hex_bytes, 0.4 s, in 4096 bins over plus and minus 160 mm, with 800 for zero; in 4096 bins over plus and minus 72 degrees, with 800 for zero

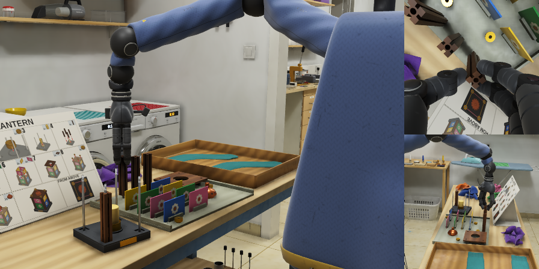R -239 366 1510, 1 100 0, 14 0 -99, 12, tips 0 -18 176, 15 17 178, -15 17 178. Camera 506, 0 19 98, 100 -2 0

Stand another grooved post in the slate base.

7839AB4ED7FD7FA820FFF800800800800800800800800800
